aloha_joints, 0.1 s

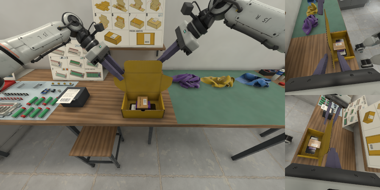R joints 104 35 -84 73 -65 71 -56, 607 -86 255, 26 58 -77, 95 -1 31, 0. L joints 96 32 -82 61 -59 84 -59, 584 108 190, -1 -59 -81, -100 1 0, 40. Torso joints 297. Base. Head 0 43. Camera 153 0 451, 73 0 -68, 0 -100 0
[1.680, 0.555, -1.429, 1.066, -1.038, 1.472, -1.033, 0.32, 1.814, 0.613, -1.470, 1.276, -1.139, 1.237, -0.977, 0.00, 0.297, 0.000, 0.000, 0.000, 0.000, 0.750]

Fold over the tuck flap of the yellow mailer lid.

[1.657, 0.538, -1.473, 1.096, -1.032, 1.396, -1.026, 0.32, 1.818, 0.543, -1.477, 1.265, -1.160, 1.204, -0.920, 0.00, 0.296, 0.000, 0.000, 0.000, -0.001, 0.750]
